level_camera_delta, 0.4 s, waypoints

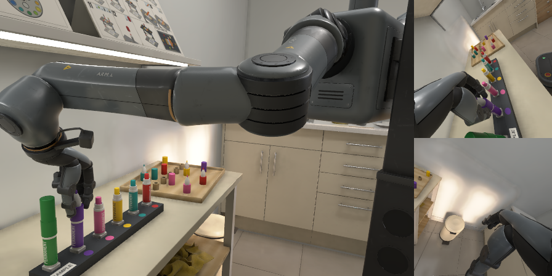R 445 76 1306, 1 100 0, -70 0 71, 96, tips 17 -13 122, 29 106 123, 6 107 125, -18 107 121. L -242 242 533, 0 100 -1, -4 -1 -100, 21, tips 16 -29 123, 25 -67 124, 6 -67 125, -13 -41 57. Base. Camera 358, 1 18 98, 100 -4 0

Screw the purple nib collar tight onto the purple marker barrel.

R501500500499499501500 L501500500500412500507t501505500i500498500m500497500r500501508 B500500500
